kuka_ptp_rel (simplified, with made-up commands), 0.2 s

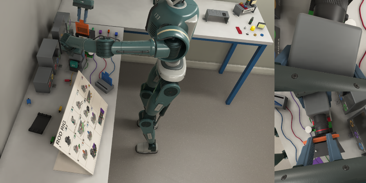R joints 102 36 -101 84 -65 67 -37, 539 -102 263, 7 42 -90, 99 -17 0, 26. L joints 91 13 -121 57 -41 55 105, 562 25 102, -8 -45 -89, -99 17 0, 82. Torso joints 495. Base. Camera 244 1196 1226, -5 -63 -77, -99 -5 10

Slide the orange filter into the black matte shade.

R: PTP_REL {A1 -0.35, A2 -0.04, A3 -0.68, A4 0.04, A5 -0.05, A6 -0.87, A7 -0.29}
R: GRIP(14.1)
L: PTP_REL {A1 -0.19, A2 -0.09, A3 0.01, A4 -0.22, A5 0.00, A6 -0.01, A7 -0.12}
L: GRIP(68.9)
